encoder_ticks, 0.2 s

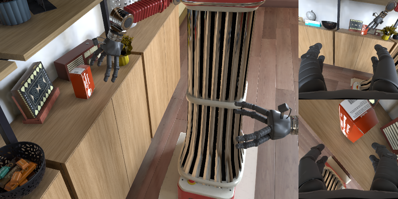R joints -40 -1 27 131 1 -67 109, 192 -461 97, 32 -38 -87, -62 -78 11, 119, tips 18 -68 147, 18 67 147, -18 67 147, -18 -67 147. L joints 25 40 -72 63 -11 61 136, 382 121 79, 13 -99 -7, -98 -14 12, 126, tips 18 74 147, 18 -74 147, -18 -74 147, -18 74 147. Torso joints 575. Camera 1128 128 740, -74 -31 -60, -32 94 -9
1594,2033,2352,3537,2060,1281,3287,119,18,-68,147,18,67,147,-18,67,147,-18,-67,147,2329,2498,1224,2763,1922,2739,3601,126,18,74,147,18,-74,147,-18,-74,147,-18,74,147,575

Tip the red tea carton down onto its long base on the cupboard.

1592,2039,2358,3566,2069,1253,3288,119,18,-68,147,18,68,147,-18,68,147,-18,-68,147,2331,2504,1224,2775,1923,2733,3603,126,18,74,147,18,-74,147,-18,-74,147,-18,74,147,560
